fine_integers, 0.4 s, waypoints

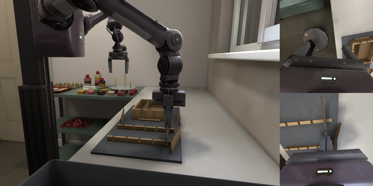R 504 -418 65, 0 0 -100, 96 -29 0, 2. L 321 150 210, -1 0 -100, 84 -54 -1, 110. Base. Camera 345 -1030 301, 9 98 -19, 100 -9 0
50377,-41763,6484,-25196,-18726,6,202,32122,15006,20982,-27575,-14992,87,11000,0,0,0

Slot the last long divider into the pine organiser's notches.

50389,-41074,11745,-25825,-17860,-50,2,32096,15004,20993,-27578,-14992,80,11000,10,-8,1
